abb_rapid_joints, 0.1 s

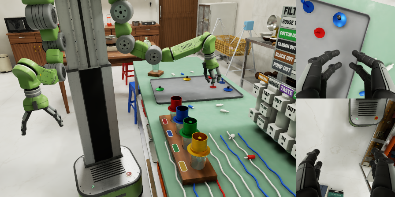R joints 18 -36 59 93 68 -158 -39, 358 -286 94, 0 0 -100, 0 100 0, 126, tips 18 -74 147, 18 74 147, -18 74 147, -18 -74 147. L joints 64 2 52 57 134 120 -111, 286 673 107, 2 24 -97, 100 -8 0, 30, tips 19 23 147, 18 -23 146, -18 -18 147, -18 18 147. Torso joints 733. Base. Camera 1279 -163 579, -84 34 -42, 39 92 -4
T_ROB_R: MoveAbsJ [17.9,-35.7,59.0,93.0,68.5,-157.6,-39.5], vmax, fine, tool0;
T_ROB_R: g_MoveTo 126.1;
T_ROB_R: Set_thumb [18.4,-73.8,146.7];
T_ROB_R: Set_index [18.4,73.6,146.7];
T_ROB_R: Set_middle [-18.4,73.6,146.7];
T_ROB_R: Set_ring [-18.4,-73.6,146.7];
T_ROB_L: MoveAbsJ [64.2,1.7,51.8,56.6,134.2,119.7,-110.5], vmax, fine, tool0;
T_ROB_L: g_MoveTo 30.3;
T_ROB_L: Set_thumb [18.7,23.4,146.8];
T_ROB_L: Set_index [18.4,-22.8,146.4];
T_ROB_L: Set_middle [-18.4,-17.7,147.0];
T_ROB_L: Set_ring [-18.4,17.9,146.5];
Set_torso [733.1];
Set_base [0.0,0.0,0.0];

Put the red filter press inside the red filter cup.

T_ROB_R: MoveAbsJ [17.8,-35.7,59.0,93.0,68.4,-157.6,-39.5], vmax, fine, tool0;
T_ROB_L: MoveAbsJ [69.8,9.1,46.7,51.2,136.4,116.6,-108.6], vmax, fine, tool0;
T_ROB_L: g_MoveTo 30.4;
T_ROB_L: Set_index [18.4,-22.8,146.5];
T_ROB_L: Set_middle [-18.4,-17.3,147.2];
T_ROB_L: Set_ring [-18.4,17.6,146.6];
Set_base [-0.2,0.0,0.0];
